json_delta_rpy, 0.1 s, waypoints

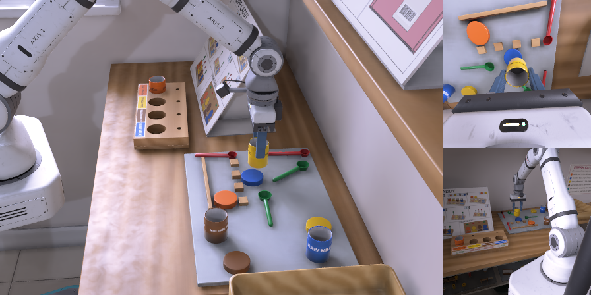R 603 -204 917, -1 0 -100, 35 94 -1, 46. Camera 65 -1147 1626, 35 76 -55, 91 -42 1

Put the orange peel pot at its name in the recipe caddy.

{"arm": {"position": {"x": -10.5, "y": 32.8, "z": 5.4}, "rotation": {"roll": 0.6, "pitch": -0.1, "yaw": 0.5}, "grip": 0.33}}
